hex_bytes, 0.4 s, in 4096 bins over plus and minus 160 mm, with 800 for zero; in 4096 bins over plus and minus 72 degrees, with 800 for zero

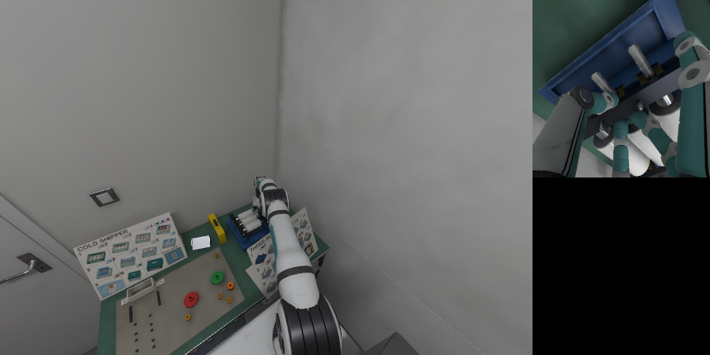R -43 905 807, -5 100 -4, -82 -6 -56, 20, tips 0 -19 146, 89 -29 145, 10 14 146, -11 14 146, -89 -29 145. Base. Camera 1033, 0 60 80, 100 0 0

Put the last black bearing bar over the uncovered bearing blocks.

8017DA80D800800800DCD80074386480080080081B86C82D7E3881837800800800800800800
